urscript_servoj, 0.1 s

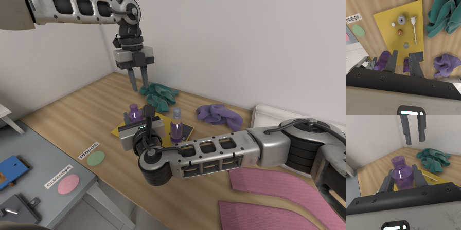R joints 74 -4 -104 105 -13 -72 -84, 401 220 1003, 76 64 -14, 64 -77 0, 43. L joints 121 37 -124 77 -56 86 -100, 502 240 1047, -10 -7 -99, 76 -65 -3, 29. Torso joints 411. Base. Head 15 42. Camera 121 21 1291, 72 19 -67, 25 -97 0
servoj([1.2907, -0.0663, -1.8162, 1.8340, -0.2318, -1.2481, -1.4664]) # right
rq_move(156) # right
servoj([2.1092, 0.6459, -2.1629, 1.3480, -0.9854, 1.4943, -1.7487]) # left
rq_move(187) # left
set_torso([0.411])
set_base([0.000, 0.000, 0.0000])
set_head([0.2556, 0.7335])

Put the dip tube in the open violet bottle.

rq_move(179) # right
servoj([1.9907, 0.6143, -2.1875, 1.1798, -0.9861, 1.4616, -1.6987]) # left
rq_move(186) # left
set_base([0.000, 0.000, 0.0001])
set_head([0.2549, 0.7308])
